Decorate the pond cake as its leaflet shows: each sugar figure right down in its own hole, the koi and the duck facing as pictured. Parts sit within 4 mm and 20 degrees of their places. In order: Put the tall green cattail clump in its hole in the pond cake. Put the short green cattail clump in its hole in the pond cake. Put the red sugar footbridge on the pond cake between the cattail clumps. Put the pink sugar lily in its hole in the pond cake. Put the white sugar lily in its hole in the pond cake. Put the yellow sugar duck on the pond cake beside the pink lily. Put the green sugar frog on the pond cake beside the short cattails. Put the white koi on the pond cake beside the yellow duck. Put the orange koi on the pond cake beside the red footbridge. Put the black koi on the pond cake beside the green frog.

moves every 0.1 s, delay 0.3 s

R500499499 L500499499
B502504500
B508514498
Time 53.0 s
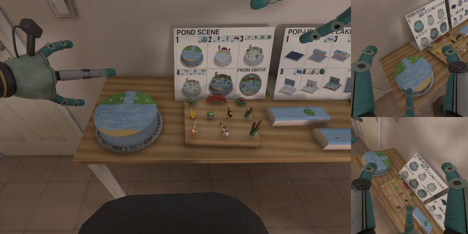C549 R547519331453551571584504553142t500418647i571541647m429541647e623539293 L444561336542546578591472468142t500582647i571459647m429459647e364568265 E498548

B517526497
B524538495
B529547495
B531551494
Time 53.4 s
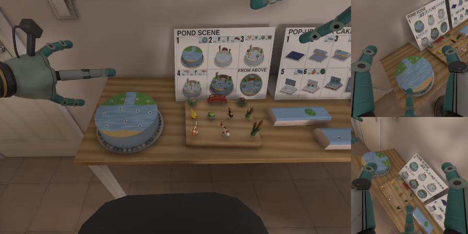C549 R547520331452551572584504554142t500418647i571541647m429541647e621539294 L444561336542547578591473468142t500582647i571459647m429459647e362568266 E498548

B531549495
B528544495
B522535496
B514522497
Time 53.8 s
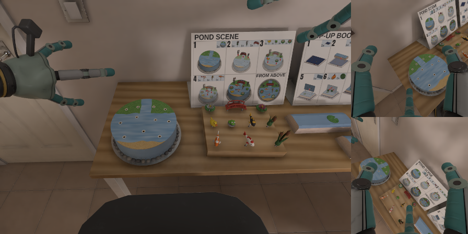C549 R547520332453552571584503554142t500418647i571541647m429541647e626539292 L444562336542547578590472468142t500582647i571459647m429459647e367568262 E498548

B505509499
hold
hold
hold
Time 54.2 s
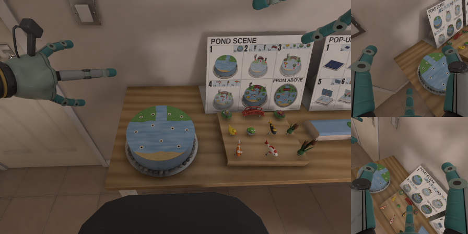C549 R548519331453552571584503553142t500418647i571541647m429541647e626539291 L445561335542546578590472468142t500582647i571459647m429459647e366568264 E498548

hold
hold
hold
hold
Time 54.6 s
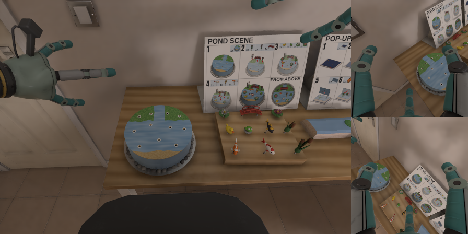C549 R547519331452551572584504553142t500418647i571541647m429541647e622539294 L444561336542546578591473468142t500582647i571459647m429459647e362568266 E498548

R502498496
hold
hold
hold
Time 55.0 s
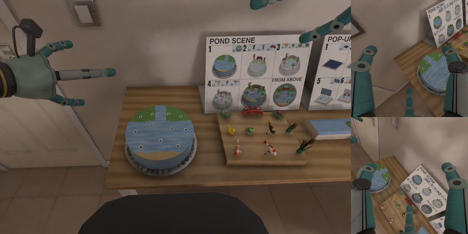C549 R547520331453552571584504553142t500418647i571541647m429541647e624539293 L444561336542547578590472468142t500582647i571459647m429459647e364568265 E498548

E490499
E468496
E443492
E433491
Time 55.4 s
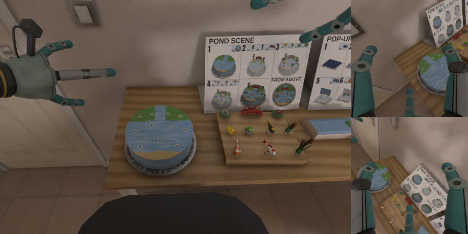C549 R547519331453551571584504554142t500418647i571541647m429541647e623539293 L444561336542546578591472468142t500582647i571459647m429459647e363568265 E498548

E445493
hold
hold
hold
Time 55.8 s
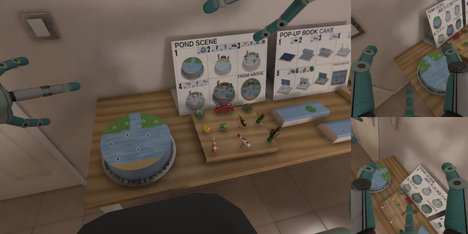C547 R524520338439552560571504570142t500418647i571541647m429541647e607540317 L423562321525546585595472488142t500582647i571459647m429459647e359569235 E486547

hold
hold
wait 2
R501500499499501500500
R503503501497503501500
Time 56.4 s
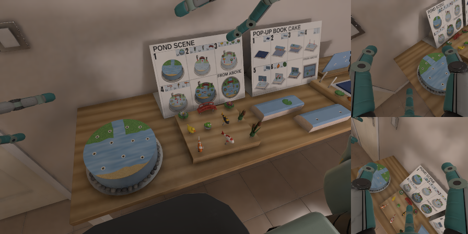C547 R516520340434552555566504575142t500418647i571541647m429541647e599540325 L415562315518546587596472495142t500582647i571459647m429459647e359569224 E481546

R506507505492507502500
R510514510486512504500
R514520514480518506500
R519527517475523507500
R524532518471528508500
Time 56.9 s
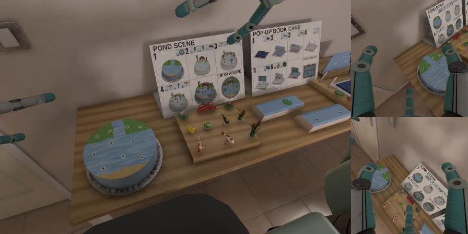C547 R517522341436554555569509571142t500418647i571541647m429541647e600540325 L415562315518546587596472495142t500582647i571459647m429459647e359569224 E481546

R528537518468534509500e515510491
R532542517466539510500e516510489
R535545515465544510500e516511489
R538548512465547509500e514510489
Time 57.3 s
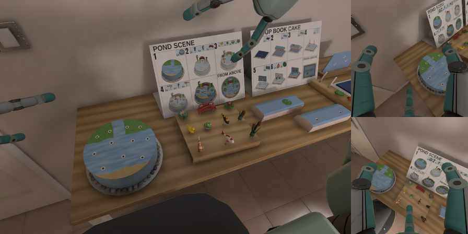C547 R524533348447566553584535541142t500418647i571541647m429541647e602544324 L415562315518547587596472495142t500582647i571459647m429459647e359569224 E481546

R540548509466550508500
R542549505468553506500
R542547500470554505500
R542544496472554503500
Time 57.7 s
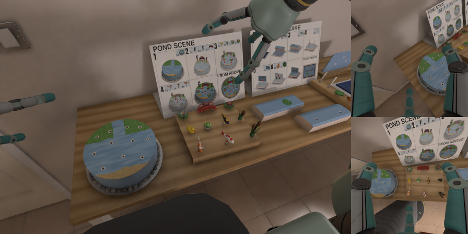C547 R537551353465583543583549473142t500418647i571541647m429541647e608547319 L415562315518546587596472495142t500582647i571459647m429459647e358569224 E481546

R540540493475552501500
R537536491478549499500e512505489
R533532489481545498500e511503489
R529527489484540497500e509503490
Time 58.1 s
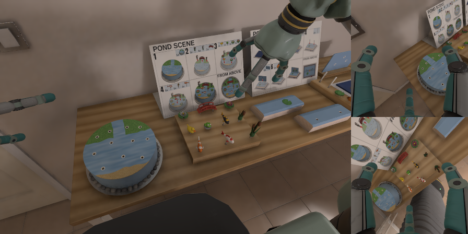C547 R553568353484595526540530413142t500418647i571541647m429541647e614552314 L415562315518547587596472495142t500582647i571459647m429459647e358569224 E481546

R524522489487533497500e507503492
R519516491490526497500
R513511492493519497500
R508506495496511498500
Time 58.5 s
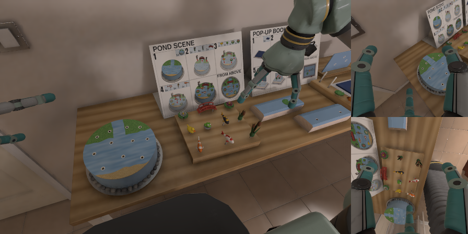C547 R565580350496600508487507401142t500418647i571541647m429541647e618553310 L415562315518547587596472495142t500582647i571459647m429459647e358569224 E481546

R503502497499505499500
hold
hold
hold
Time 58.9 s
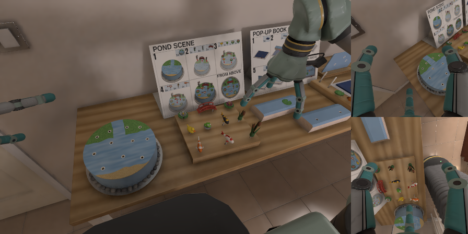C547 R570585347500600500465500406142t500418647i571541647m429541647e620554308 L415562315518547587596472495142t500582647i571459647m429459647e358569224 E481546

hold
hold
R500497498
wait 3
R499505498t500505500i496498500m504498500
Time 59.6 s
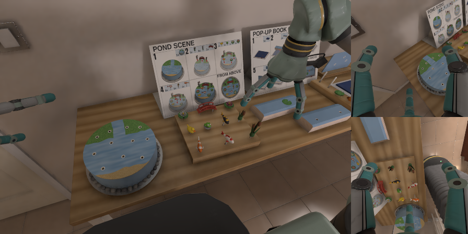C547 R570585347500600500465500406142t500418647i571541647m429541647e620554307 L415562315518547587596472495142t500582647i571459647m429459647e358569224 E481546

R499512498t500512500i490494500m510494500e501503499
R500521498t500512500i490494500m510494500e503504496
R500526499t500509499i491495499m509495499e505503494
R500525499t500506500i491495500m509495500e504505495
R500520499t500505500i490495500m510495500e502505497
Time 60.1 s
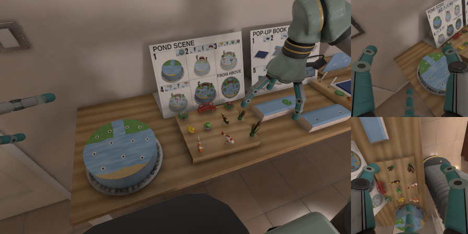C547 R570586347500600500465500406137t500424647i566538647m434538647e621555307 L415562315518547587596472495142t500582647i571459647m429459647e358569224 E481546

R500511499t500505500i490494500m510494500e499506500
R500504499t500507500i490494500m510494500
Rt500508500i490494500m510494500
Rt500508500i490494500m510494500
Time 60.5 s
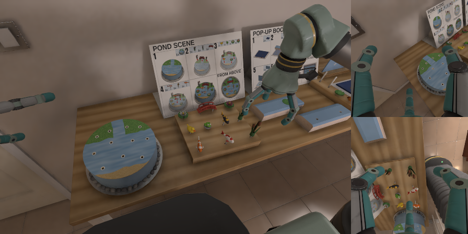C547 R570594347500600500465500406114t500434647i556532647m444532647e622556305 L415562315518546587596472495142t500582647i571459647m429459647e358569224 E481546

Rt500508500i490494500m510494500
Rt500508500i490494500m510494500
Rt500509500i489494500m511494500
Rt500511500i490494500m510494500
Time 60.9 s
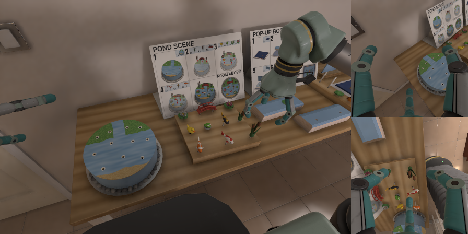C547 R570597347500600500465500406086t500443647i542524647m458524647e623557305 L415563315518547587596472495142t500582647i571459647m429459647e358569224 E481546

Rt500512500i495497500m505497500
Rt500512500i496498500m504498500
Rt500512500
Rt500502499i494496498m506496498
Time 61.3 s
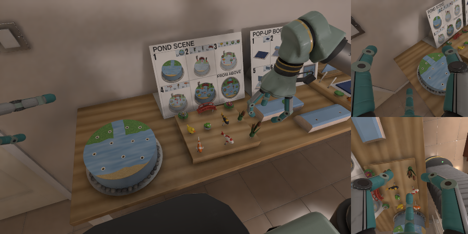C547 R570597347500600500465500406064t500453647i532518647m468518647e623557305 L415562315518547587596472495142t500582647i571459647m429459647e358569224 E481546

R500500498t500502500i499499500m501499500
R500504497t500502500
R499511495
R499521495m499501500
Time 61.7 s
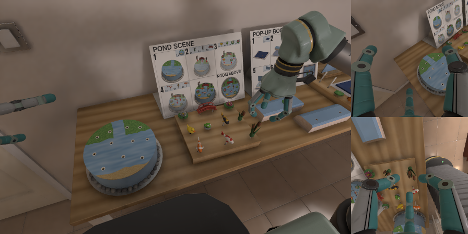C547 R570597347500600500465500406045t500468647i526515647m474515647e623557305 L415562315518547587596472495142t500582647i571459647m429459647e358569224 E481546

R500529496t500501500
R501537498
R500542499
R500540499
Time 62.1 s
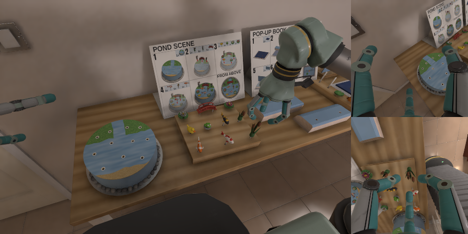C547 R569601346500600500465500406043t500470647i526515647m474515647e623559304 L415562315518547587596472495142t500582647i571459647m429459647e358569224 E481546

R500533499
R500523499
R500515498
hold
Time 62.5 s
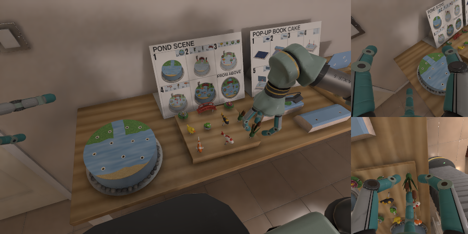C547 R570616346500600500465500406044t500470647i526515647m474515646e624563302 L415562315518547587596472495142t500582647i571459647m429459647e358569224 E481546

R500501499
hold
hold
R500499499t500505500i495497500m504498500
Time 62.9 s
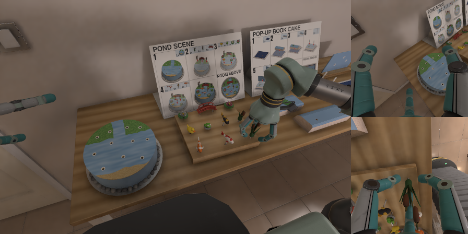C547 R570623346500600500465500406044t500470647i526515647m474515647e624565301 L415562315518547587596472495142t500582647i571459647m429459647e358569224 E481546

hold
Rt500505500i495497500m504498500
Rt500505500i495497500m504497500
Rt500505500i495497500m504497500
Rt500505500i495497500m504497500
Rt500505500i495497500m504498500
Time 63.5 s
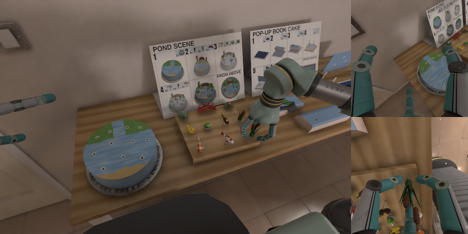C547 R570623346500600500465500406034t500475647i521512647m477513647e624565301 L415562315518547587596472495142t500582647i571459647m429459647e358569224 E481546

Rt500505500i495497500m504498500
Rt500505500i495497500m504498500
Rt500505500i495497500m504498500
Rt500505500i495497500m504498500
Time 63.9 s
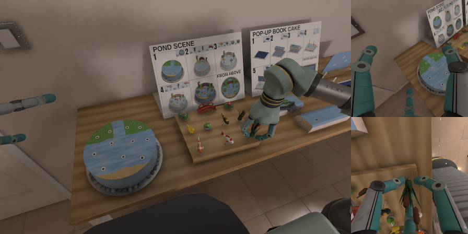C547 R570623346500600500465500406023t500481647i516509647m482510647e624565301 L415562315518547587596472495142t500582647i571459647m429459647e358569224 E481546

Rt500500499i494497500m505497500
Rt500503499i496498498m503498499
Rt500506497i492496495m507496496
Rt500510495i489494492m511494493
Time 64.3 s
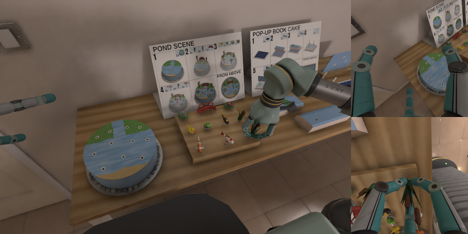C547 R570623346500600500465500406013t500486647i511506648m486508647e624565301 L415562315518547587596472495142t500582647i571459647m429459647e358569224 E481546

Rt500510495
hold
Rm511494494
R500496499t500508496
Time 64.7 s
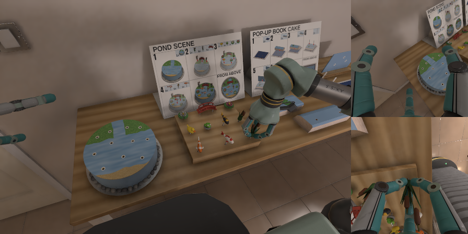C547 R570623346500600500465500406011t500486647i510505647m486507647e624565301 L415562315518547587596472495142t500582647i571459647m429459647e358569224 E481546

R500491499
R500483499
R500474499
R495465498500499500500
R483459498500496500500
R468460497500493500500
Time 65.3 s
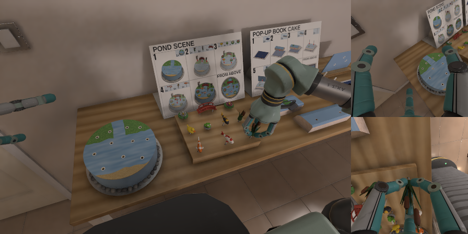C547 R570620346500600500465500406010t500487646i510505647m487508646e624564301 L415562315518547587596472495142t500582647i571459647m429459647e358569224 E481546

R454467496500490500500
R446475496500489499500
R441480495500488499500
R440484495499488500500
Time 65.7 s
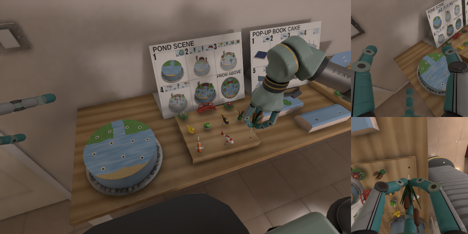C547 R564607346500600500469500405010t500487646i510505647m487508646e621562306 L415562315518547587596472495142t500582647i571459647m429459647e358569224 E481546

R439486495499487500500e451491539
R439488495500487501500e451488535
R439489495500487500500e446489533
R439491494500488501500e444493529
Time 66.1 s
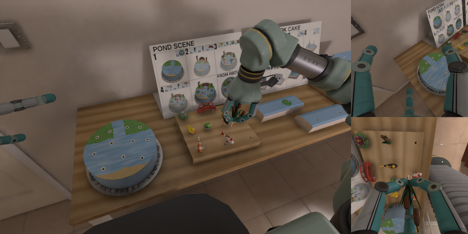C547 R544600344501600500483500402010t500487646i510505647m487508646e607561320 L415563315518547587596472495142t500582647i571459647m429459647e359569224 E481546

R438492495500488501500e442489526
R439493495500488501500
R439494495500487500500
R439493495500487501500
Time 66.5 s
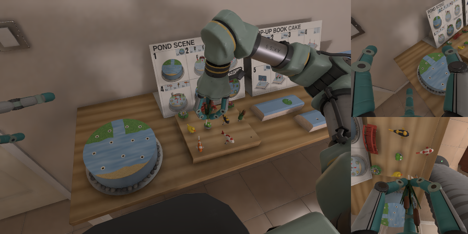C547 R525596343501600500497500400010t500487646i510505647m487508646e588557332 L415562315518546587596472495142t500582647i571459647m429459647e359569224 E481546

R439495495501487501500
R439496495501488501500
R439497495500488500500
R439498495500487501500i490493494m511493494
